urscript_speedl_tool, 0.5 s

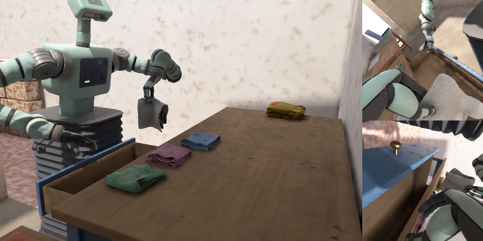R -343 393 1034, 74 52 -42, 50 -1 87, 40, tips 13 13 104, 18 66 105, 4 66 105. L -136 242 1292, 4 100 8, 42 -9 90, 8, tips 12 -26 106, 18 -48 107, 3 -47 106. Base. Camera 1214, 0 25 97, 100 -1 0

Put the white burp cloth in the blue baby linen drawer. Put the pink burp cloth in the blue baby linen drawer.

speedl(in_tool([-0.107, 0.010, 0.069, 0.14, 0.51, 0.12]), a=5) # right
rq_move(127) # right
set_thumb([0.000, 0.000, 0.000]) # right
set_index([0.000, 0.000, 0.000]) # right
set_middle([0.000, 0.000, 0.000]) # right
speedl(in_tool([0.024, -0.048, 0.052, 0.01, 0.00, 0.00]), a=5) # left
rq_move(255) # left
set_thumb([0.000, 0.000, 0.000]) # left
set_index([0.000, 0.000, 0.000]) # left
set_middle([0.000, 0.000, 0.000]) # left
set_base([0.000, 0.000, 0.000])
